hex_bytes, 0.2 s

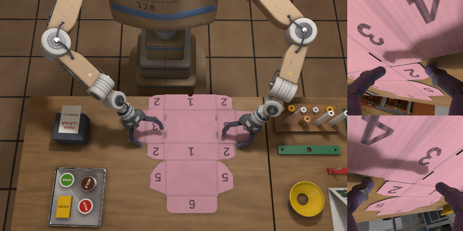R -90 1272 325, 50 79 -36, 79 -26 55, 94, tips 0 -56 146, 0 55 147. L 242 1277 308, -51 79 -35, 79 26 -56, 60, tips 0 39 146, 0 -38 147. Base. Camera 2103, 0 95 31, 100 0 0

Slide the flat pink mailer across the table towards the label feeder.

8288068118008008004088008008008008008008147BC82380080080086A800800800800800800800800800
